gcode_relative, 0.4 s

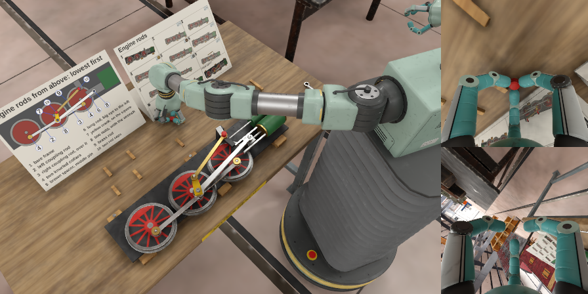R 469 -312 211, 74 35 -58, -53 83 -16, 34, tips 0 -25 133, 22 13 133, -21 12 133. L 456 654 5, 0 0 -100, -7 100 0, 18, tips 0 17 132, 14 -8 133, -15 -9 132. Base. Camera -370 743 1071, 51 -18 -84, -33 -94 0

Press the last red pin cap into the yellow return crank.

T1 G91 G1 X0.0 Y0.0 Z0.0 A0.0 B0.0 C0.0 S34.1
T2 G91 G1 X0.0 Y0.0 Z0.0 A0.0 B0.0 C0.0 S0.0
T2 M100 (thumb) 0.0 -2.7 -1.6
T2 M100 (index) -5.7 2.5 -2.7
T2 M100 (middle) 4.6 2.4 -2.3
